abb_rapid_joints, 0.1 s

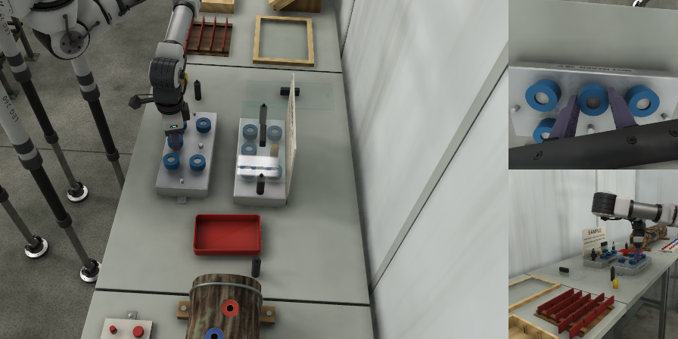R joints -62 101 94 140 86 79 68, 546 -45 67, 0 0 -100, -56 83 0, 41. Torso joints 629. Base. Camera 988 -749 968, -18 60 -78, 94 34 4
MoveAbsJ [-61.6,100.8,93.7,140.5,85.7,79.5,67.7], vmax, fine, tool0;
g_MoveTo 40.8;
Set_torso [629.0];
Set_base [0.0,0.0,0.0];

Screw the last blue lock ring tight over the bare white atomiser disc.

MoveAbsJ [-61.8,99.4,93.5,140.5,86.6,80.7,95.9], vmax, fine, tool0;
g_MoveTo 34.8;
Set_base [0.1,-0.1,0.0];
